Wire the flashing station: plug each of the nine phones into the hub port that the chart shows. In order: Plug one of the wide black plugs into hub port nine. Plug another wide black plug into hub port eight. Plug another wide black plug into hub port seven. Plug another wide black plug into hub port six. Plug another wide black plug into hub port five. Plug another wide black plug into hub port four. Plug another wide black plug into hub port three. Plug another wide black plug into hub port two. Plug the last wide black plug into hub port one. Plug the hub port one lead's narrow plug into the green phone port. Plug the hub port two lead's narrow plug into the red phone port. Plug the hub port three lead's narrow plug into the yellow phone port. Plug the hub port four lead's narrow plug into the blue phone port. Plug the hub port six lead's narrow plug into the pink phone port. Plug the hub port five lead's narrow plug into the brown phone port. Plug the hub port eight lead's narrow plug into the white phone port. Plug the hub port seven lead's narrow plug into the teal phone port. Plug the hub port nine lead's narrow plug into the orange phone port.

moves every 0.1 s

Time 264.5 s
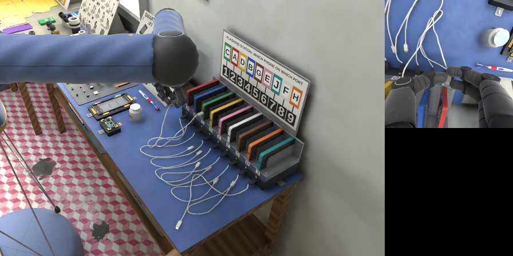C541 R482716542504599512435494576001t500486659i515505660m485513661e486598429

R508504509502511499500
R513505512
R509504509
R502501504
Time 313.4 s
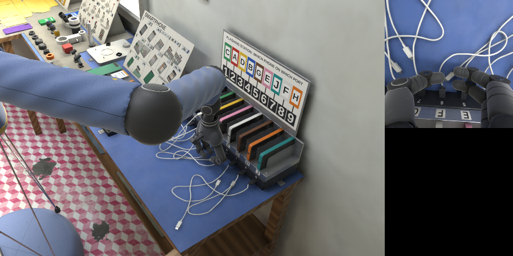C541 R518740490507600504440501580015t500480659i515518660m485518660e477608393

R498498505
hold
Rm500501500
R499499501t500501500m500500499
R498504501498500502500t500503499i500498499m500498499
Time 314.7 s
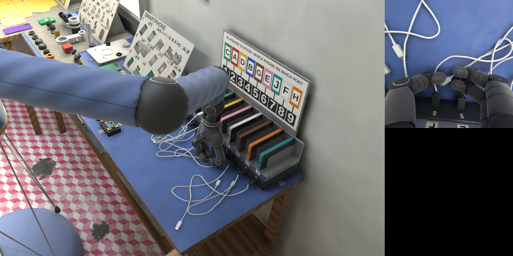C541 R517746491500600498437502578011t500482658i515517660m485516660e481610403

hold
hold
R499499501t500505500i500495500m500495500
R500499501e502499505
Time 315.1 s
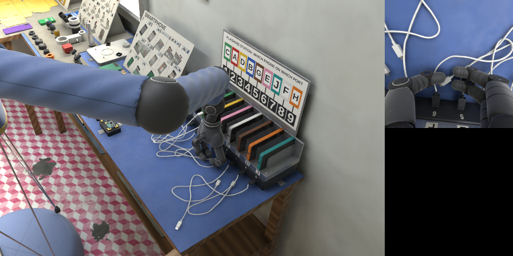C541 R517746491500600498437502578011t500483658i515516660m485516660e481610404

R500499501i500495500m500495500
Rt500499500i500495500m500501500
Ri500495500m500500499
Ri500495500
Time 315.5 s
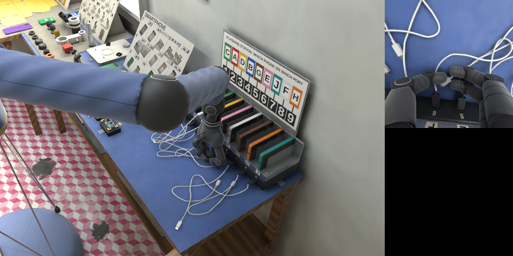C541 R518746491500600498437502578005t500485659i515510660m485514660e481610404

Ri500495500
Ri500495500
Rt500503499i500499499m500499500
Rt500504500i500497500m500497501
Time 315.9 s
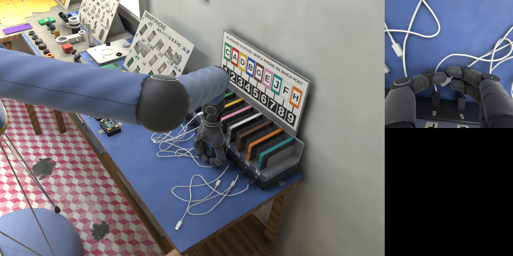C541 R518746491500600498437502578002t500484658i515504660m485514659e481610404

R499498501t500505500m500496501
Rt500502499i500498499m500498499
Rt500507496i500495497m500495497
Rt500510494i500493496m500492496
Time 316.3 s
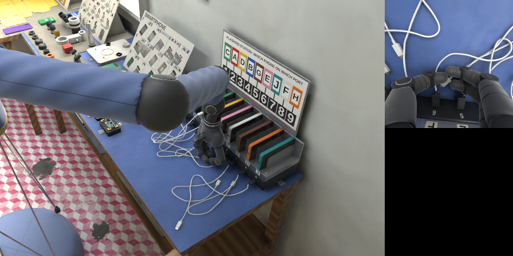C541 R518746491500600498437502578000t500486659i515502659m485514660e481609404

hold
R499498500
R498497499m500491496
R497497498500498500500
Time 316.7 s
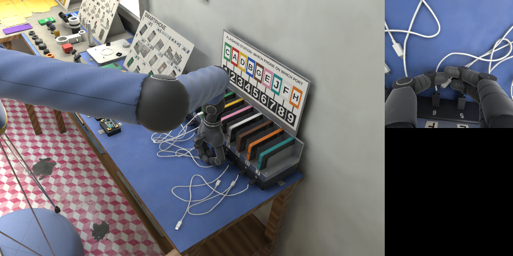C541 R518746491500600498437502578000t500488659i515499658m485514661e481609404

R494497496500494500500
R492497494500490500500
R492498493500488500500
R492498493500488500500
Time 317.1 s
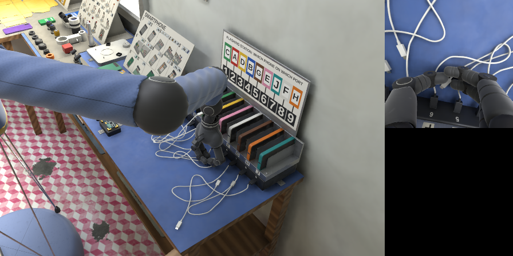C541 R515745489500600498428502569000t500488659i515499658m485514661e480609401

R494500495500490500500
R495501496500493500500
R497500498499496500500
R498499499
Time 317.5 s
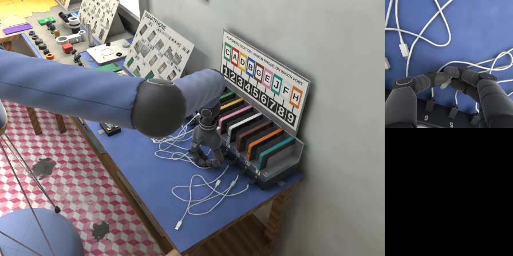C541 R514746487500600498421502561000t500488659i515499658m485514661e479609399

hold
hold
Ri500497498
Rt500504496i500502499m500494497
Rt500497499i500512501m500500498
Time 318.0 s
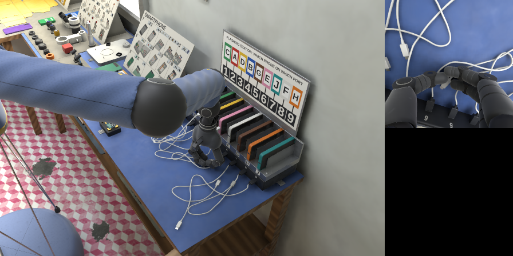C541 R514746487500600497421502561000t500488659i515500658m485514661e480609400

Rt500493500i500518502m500504500
Rt500492500m500506500
Ri500510501
Rt500498500m500502500
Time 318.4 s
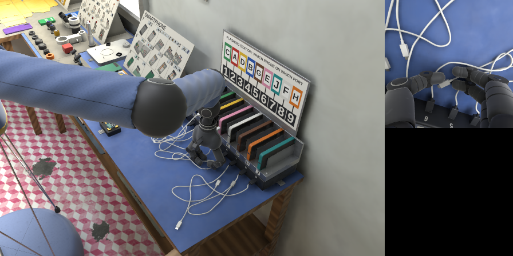C541 R514746487500600497421502561015t500480658i515517660m485518660e480609400

hold
hold
hold
R499495501501507499500
R500492502502514499500
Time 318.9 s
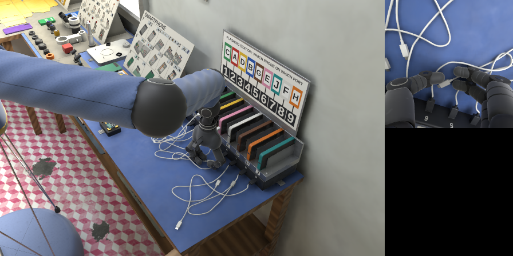C541 R514746487501600498423502564016t500480658i515519660m485519660e479609399

R500492503502517499500e499499495
R501493504502518499500
R502495505502519499500
R502497505502519498500
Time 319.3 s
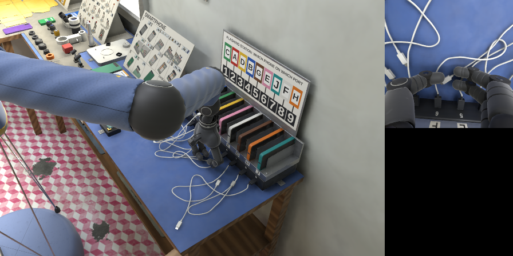C541 R515743489502600501442501582016t500480658i515519660m485519660e479609397

R501500504502519498500
R500501503502518498500
R500502502502515499500
R500503501501510500500
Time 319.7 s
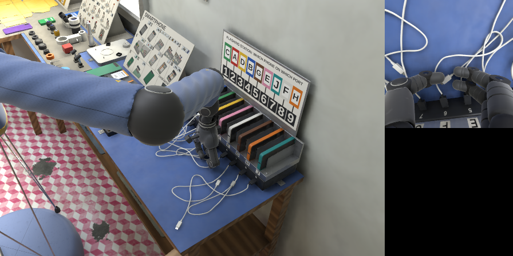C541 R515744490505600503465499594016t500480658i515519660m485519660e478611396

R499504500500505500500
R499504500
R499502500
R499501500
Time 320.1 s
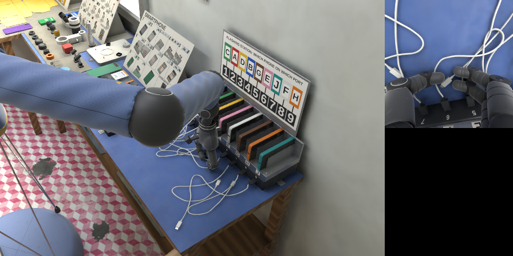C541 R516746490505600503469499595016t500480658i515519660m485519660e478612396

hold
R499500500
Ri500500501
hold
Rt500505500i500497501m500496500
R500499500498497501500i500496501m500495500
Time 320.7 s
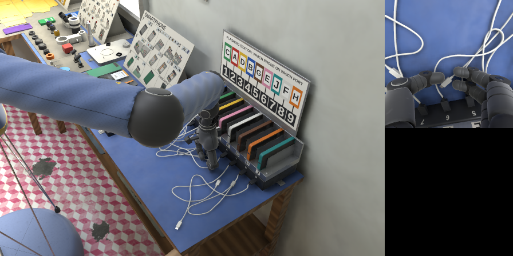C541 R516746490505600503469499595015t500481658i515518660m485518660e478612396

R501498500498494503500i500496500e505496512
R501499501498495502500t500503500i500495500m500495500
Rt500503500i500495500m500495500
Rt500503500i500495500m500495500
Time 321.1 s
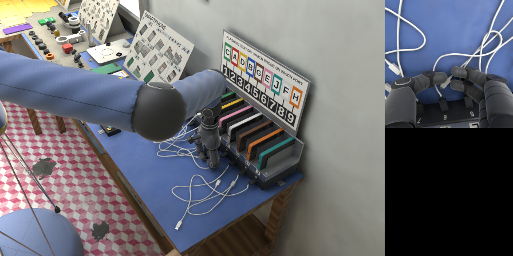C541 R516746490502600501463500593005t500485659i515513660m485513660e479611399

Rt500499500i500495500m500499500
R499499499i500495500m500500499
Ri500495500
Ri500495500
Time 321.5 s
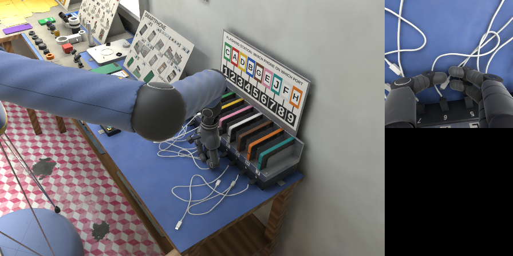C541 R516746490502600501463500593003t500485659i515508660m485513660e479611399

Ri500495500
Rt500502499i500500499m500499499
R499498500t500504498i500499499m500497499
R498497499500502500500t500505498m500496499
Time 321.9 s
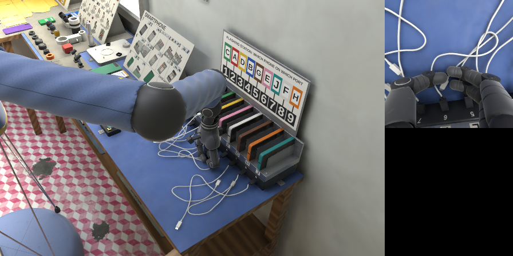C541 R516746490502600501463500593000t500486658i515505659m485512659e479611399

R496496499500506500500m500497499
R494496498499511500500i500499499m500498499
R491497497499516500500i500498500m500498500
R489498497500519500500t500501500m500498500
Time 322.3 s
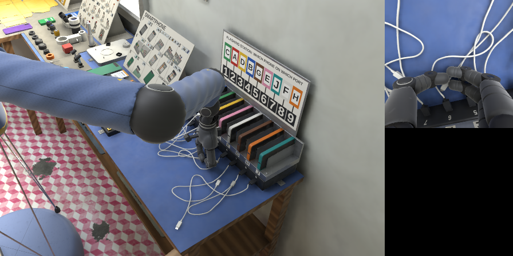C541 R514745489503600500477500597000t500489657i515504659m485509659e479611398

R489499497500519500500
R489498498500517500500t500502500m500499500
R490499499500516500500i500498499m500499500
R491500499500513500500m500499500
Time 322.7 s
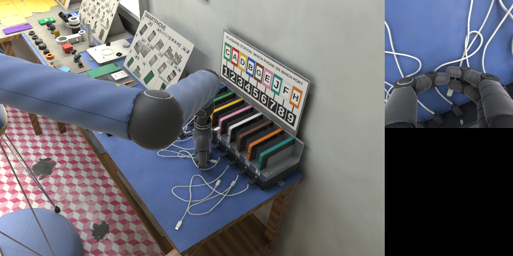C541 R510745488503600500503500600000t500490657i515504659m485508659e478613395

R493500499500510500500t500502499m500499500
R495500500500506500500m500499500
hold
hold
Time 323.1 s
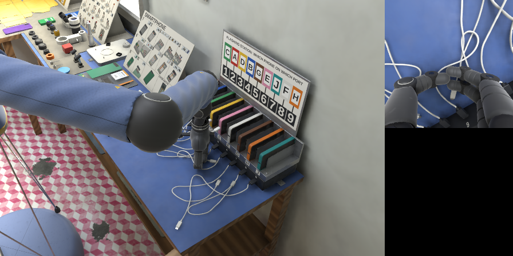C541 R508746488503600500513500599000t500491657i515504659m485507659e478614394

Ri500497499
Rt500501500i500500499m500501500
Rt500495501i500506501m500506501
Rt500490502i500512500m500510501
Rt500490501i500512500m500510501
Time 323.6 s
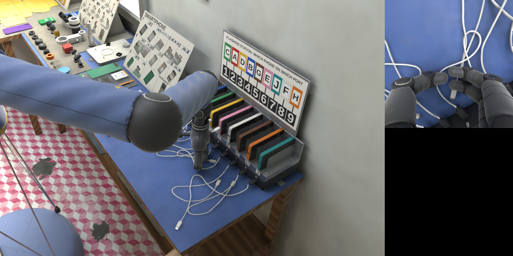C541 R508746488503600500513500599005t500484659i515511659m485514660e478614394

Ri500510501
Ri500506501
hold
hold
hold
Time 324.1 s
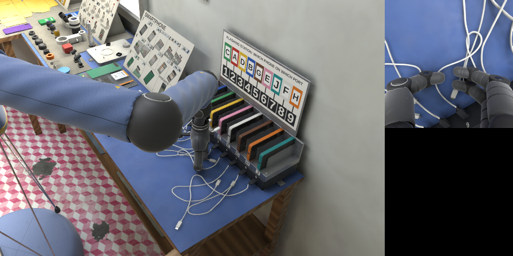C541 R508746488503600500513500599015t500480658i515518660m485518660e478614394

R500495500500499500500
R502492500500498501500e501496502
R507492499500496501500e502495504
R511495498500494501500
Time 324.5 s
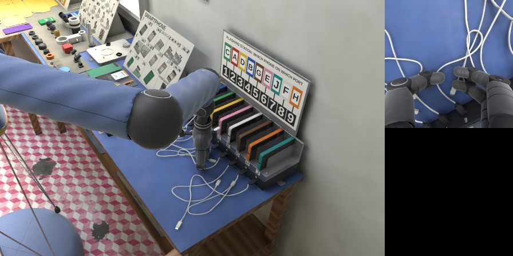C541 R511744488502600500508500600015t500480658i515518660m485518660e478612395

R514497497500494501500
R514499497500495501500
R511500498m500501500
R506501499
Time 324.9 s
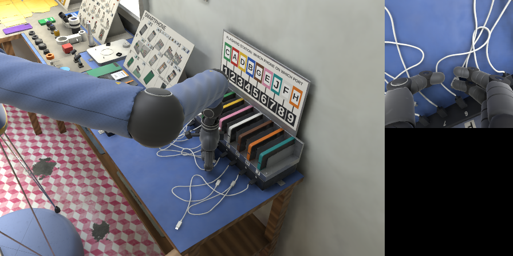C541 R516744487501600500502500600016t500480658i515518660m485519660e478612396

R501501500
R500501501
R499500501
hold
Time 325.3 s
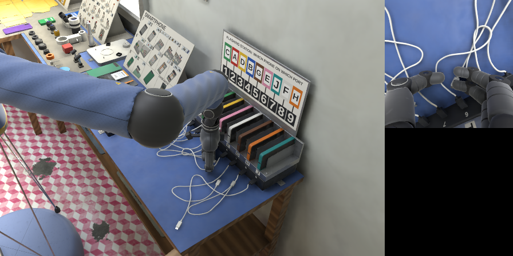C541 R516745487501600500502500600016t500480658i515518660m485518659e478613396

R499499500m500501501
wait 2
R497499499500501501500
R494499499500502501500m500501502
R490499497499504501500
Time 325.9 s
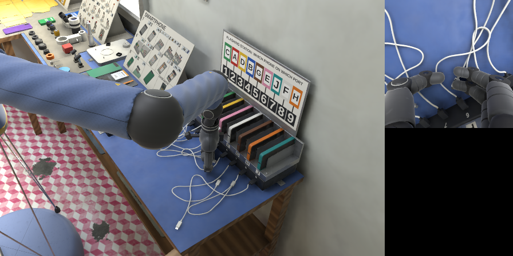C541 R515745486500600501504499600016t500480658i515518660m485518660e478613395

R488499497499505500500
R486500496500505500500
R486500496500504500500
R487500496500504501500
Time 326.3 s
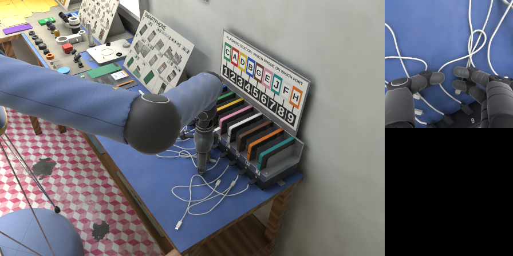C541 R510745485501600500511500599016t500480658i515518660m485519661e477613392

R490499497
Rm500500499
R497498500499501500500
hold
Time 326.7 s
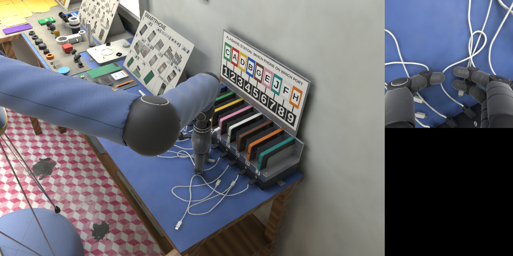C541 R509745484500600500513500599016t500480658i515518660m485519660e476614391

R498498500500500500500
hold
hold
R500496501500497500500i500499500
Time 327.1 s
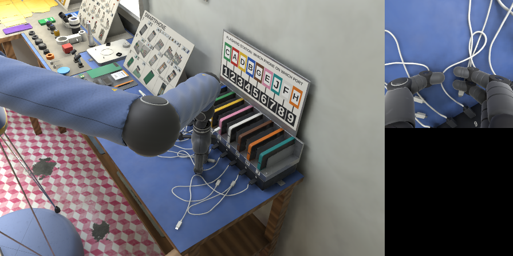C541 R508745484500600500513500599016t500480658i515518660m485519660e476614391

R501494502500493500500t500502499i500498499m500498499
R503493504500488500500t500500501i500499500m500499500e502495505
R505494505500484500500t500502499i500499499m500498499e502494507
R508495506500482499500t500500501i500500501m500499500e504497509
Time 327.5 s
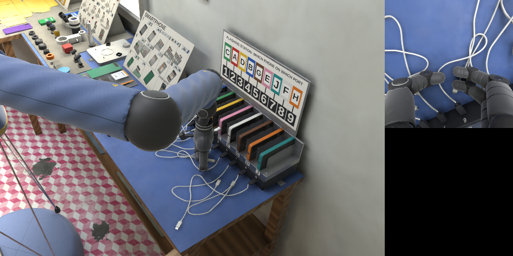C541 R511743485500600500493500600014t500481658i515517660m485518660e477611393

R508497506499481499500i500500501e504499511
R508498507499481500500i500500501e506497514
R507499506499481500500
R507498506499481499500i500500499
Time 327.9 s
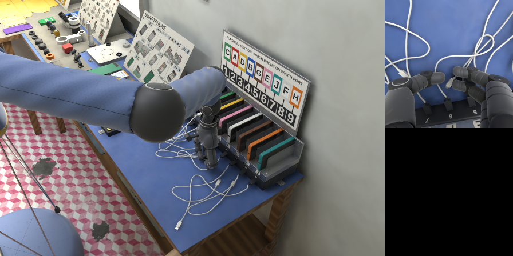C541 R514743488500600499466501594014t500481659i515517661m485517660e479610397

R506499506499481499500
R505500506500482499500
R504501505500484500500
R502500503500490500500
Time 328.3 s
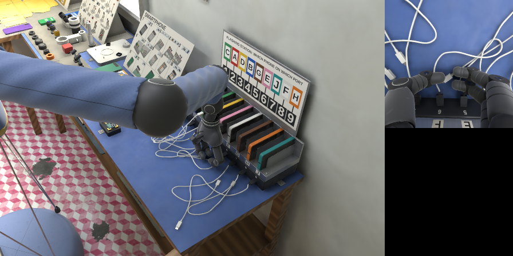C541 R517744490501600499444501583014t500481659i515517660m485517660e480610401

hold
Rm500501501
hold
R498499500
R498501500
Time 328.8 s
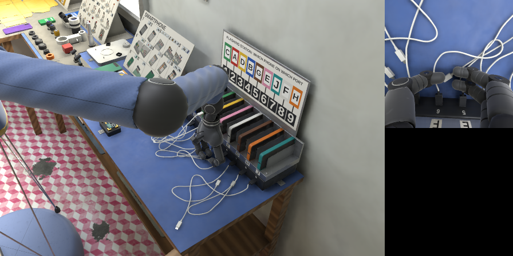C541 R517744490501600499443501582014t500481659i515517660m485518660e480610401

R498504500
R498505500499500499500
R499503500
R499501501
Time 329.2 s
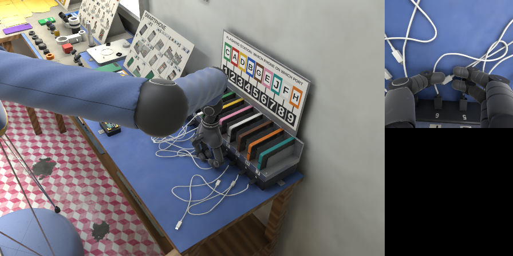C541 R517746490501600498443502582014t500481659i515517660m485518660e480611402

hold
hold
R498499500500500500500m500499500
Rt500505500i500497501m500495500
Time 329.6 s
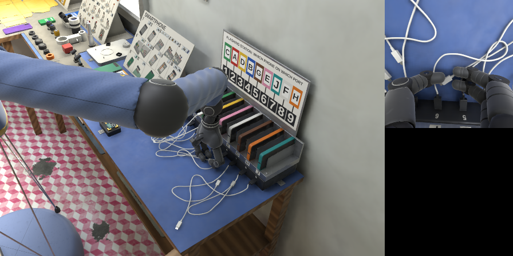C541 R517746490501600498443502582013t500481659i515517659m485517660e480611402

Ri500496501
R499499500t500505500i500496501m500495500
Rt500499500i500495500m500499500
Rt500499499i500495500
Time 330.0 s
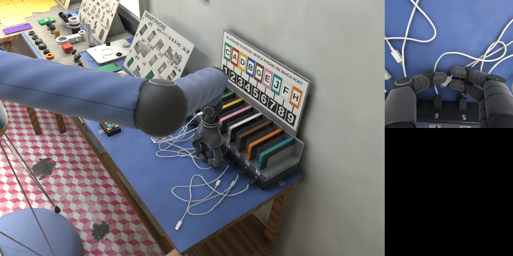C541 R517746490501600498443502582006t500484659i515512660m485514661e480611402

Ri500495500
Ri500495500
Ri500495500
Ri500495500
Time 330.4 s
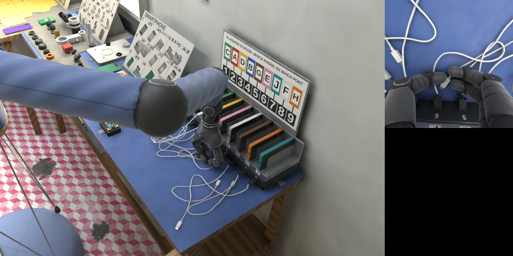C541 R517746490501600498443502582004t500484659i515507660m485514660e480611402

Ri500495500
Rt500504499i500499499m500497499
Rt500507497i500497497m500494497
Rt500509495i500496496m500492496
